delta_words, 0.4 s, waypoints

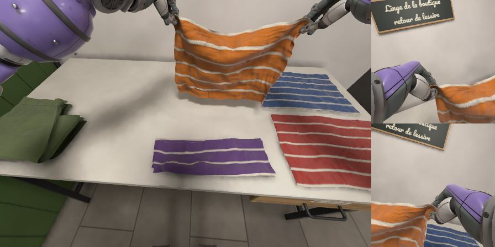R 311 143 428, -27 81 52, 25 -46 85, 0, tips 15 45 122, 21 56 125, 4 55 124, -13 52 122. L -33 143 490, 44 81 39, -7 46 -89, 0, tips 15 -44 123, 22 -56 125, 4 -55 124, -12 -52 122. Base. Head 0 52. Camera 1279, 0 79 62, 100 0 0

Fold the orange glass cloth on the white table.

R right 0t501509496i500491497m500498499 L right 0 tipaway 0 open 1t502488495i499509497m500502499 E500501
